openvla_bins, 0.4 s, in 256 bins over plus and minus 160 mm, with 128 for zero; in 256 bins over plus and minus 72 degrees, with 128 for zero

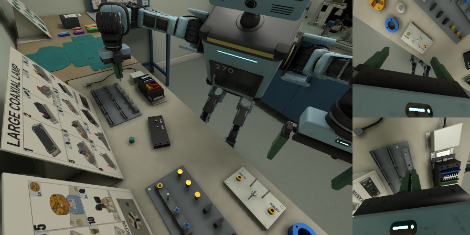R -250 -186 753, -6 71 70, 82 -36 44, 4. L 257 100 347, -5 71 70, -85 -40 34, 110. Base. Camera 1349, 6 -71 -70

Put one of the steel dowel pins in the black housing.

188 97 141 128 127 127 0 128 128 128 128 128 128 255 128 128 128
